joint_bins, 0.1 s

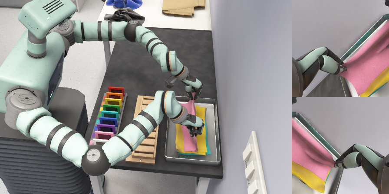R joints 85 51 -52 88 75 -91 81, 690 -160 98, 8 0 -100, 100 -2 8, 0, tips 12 33 106, 15 45 106, 6 38 53. L joints 99 36 -66 76 76 -89 90, 694 34 98, 9 0 -100, -100 1 -9, 0, tips 13 -31 105, 15 -43 105, 6 -37 53. Torso joints 136. Base. Camera 580 -878 973, -7 71 -70, 100 9 0

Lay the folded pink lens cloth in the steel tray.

127 125 127 123 123 132 125 0 128 128 128 128 128 128 128 128 128 127 125 128 121 125 133 124 2 128 128 128 128 128 128 128 128 128 128 128 128 128
